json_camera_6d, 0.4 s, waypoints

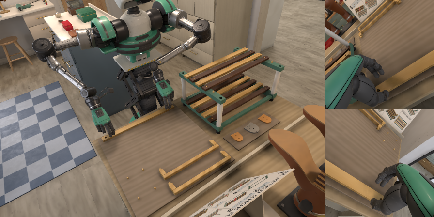R -272 115 1128, 13 76 63, 51 50 -70, 36, tips 15 21 125, 23 72 125, 6 72 125, -10 40 66, -21 39 60. L 13 -22 1240, 12 76 64, -51 -51 69, 37, tips 15 -21 124, 24 -73 125, 7 -73 125, -10 -40 66, -22 -39 60. Base. Camera 839, -11 -76 -65
{"right": {"position": [-0.272, 0.115, 1.128], "rotation": [0.850, -0.411, 0.329, 0.511, 0.496, -0.702], "gripper": 0.036, "thumb": [0.015, 0.021, 0.125], "index": [0.023, 0.072, 0.125], "middle": [0.006, 0.072, 0.125], "ring": [-0.010, 0.040, 0.066], "little": [-0.021, 0.039, 0.060]}, "left": {"position": [0.013, -0.022, 1.240], "rotation": [-0.851, 0.407, -0.330, -0.512, -0.507, 0.694], "gripper": 0.037, "thumb": [0.015, -0.021, 0.124], "index": [0.024, -0.073, 0.125], "middle": [0.007, -0.073, 0.125], "ring": [-0.010, -0.040, 0.066], "little": [-0.022, -0.039, 0.060]}, "base": [0.000, 0.000, 0.000]}

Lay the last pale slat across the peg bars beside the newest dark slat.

{"right": {"position": [-0.269, 0.137, 1.147], "rotation": [0.852, -0.410, 0.326, 0.508, 0.496, -0.704], "gripper": 0.036, "thumb": [0.015, 0.021, 0.125], "index": [0.023, 0.072, 0.125], "middle": [0.006, 0.073, 0.125], "ring": [-0.010, 0.040, 0.065], "little": [-0.021, 0.039, 0.060]}, "left": {"position": [0.017, 0.000, 1.258], "rotation": [-0.856, 0.403, -0.324, -0.503, -0.504, 0.702], "gripper": 0.037, "thumb": [0.015, -0.020, 0.124], "index": [0.024, -0.073, 0.125], "middle": [0.007, -0.073, 0.125], "ring": [-0.010, -0.040, 0.065], "little": [-0.021, -0.039, 0.059]}, "base": [0.000, 0.000, 0.000]}
